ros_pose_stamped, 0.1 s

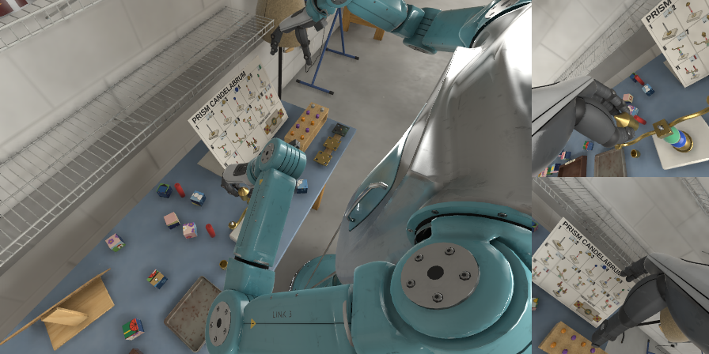R 479 -316 417, 0 0 -100, 100 0 0, 96, tips 15 -12 123, 21 106 124, 4 106 125. L 393 84 283, 0 0 -100, -98 -21 0, 20, tips 14 -28 124, 24 -63 125, 6 -63 125. Base. Camera 145 347 875, 31 -46 -83, -85 -52 -3
right_pose: {position: {x: 0.4791, y: -0.3158, z: 0.4166}, orientation: {x: 0.707, y: 0.708, z: 0.001, w: 0.001}}
right_gripper: {position: 0.0960}
right_thumb: {thumb_x: 0.0150, thumb_y: -0.0120, thumb_z: 0.1231}
right_index: {index_x: 0.0212, index_y: 0.1056, index_z: 0.1243}
right_middle: {middle_x: 0.0040, middle_y: 0.1063, middle_z: 0.1253}
left_pose: {position: {x: 0.3933, y: 0.0839, z: 0.2826}, orientation: {x: -0.776, y: 0.630, z: -0.002, w: 0.001}}
left_gripper: {position: 0.0199}
left_thumb: {thumb_x: 0.0140, thumb_y: -0.0279, thumb_z: 0.1241}
left_index: {index_x: 0.0239, index_y: -0.0628, index_z: 0.1255}
left_middle: {middle_x: 0.0060, middle_y: -0.0627, middle_z: 0.1253}
base: {forward: 0.0000, left: 0.0000, turn_left: 0.000}

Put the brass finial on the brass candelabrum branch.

right_pose: {position: {x: 0.4789, y: -0.3158, z: 0.4168}, orientation: {x: 0.707, y: 0.708, z: 0.001, w: 0.001}}
left_pose: {position: {x: 0.3862, y: 0.0831, z: 0.2596}, orientation: {x: -0.777, y: 0.629, z: -0.002, w: 0.002}}
left_gripper: {position: 0.0049}
left_thumb: {thumb_x: 0.0170, thumb_y: -0.0428, thumb_z: 0.1201}
left_index: {index_x: 0.0227, index_y: -0.0545, index_z: 0.1231}
left_middle: {middle_x: 0.0059, middle_y: -0.0568, middle_z: 0.1231}
